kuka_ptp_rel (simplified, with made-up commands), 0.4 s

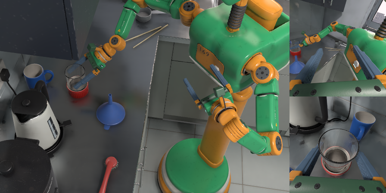R joints 73 77 -109 101 -2 -34 -78, 482 -370 906, 82 -18 -54, -21 -98 1, 77. L joints 49 47 -11 105 -36 90 -21, 266 75 1201, -32 -94 -14, -90 25 36, 80. Torso joints 816. Camera 889 555 2071, -40 -47 -79, -80 60 4

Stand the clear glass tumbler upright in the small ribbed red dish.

R: PTP_REL {A1 -2.04, A2 -1.32, A3 0.24, A4 -1.92, A5 -2.56, A6 0.37, A7 2.66}
R: GRIP(66.7)
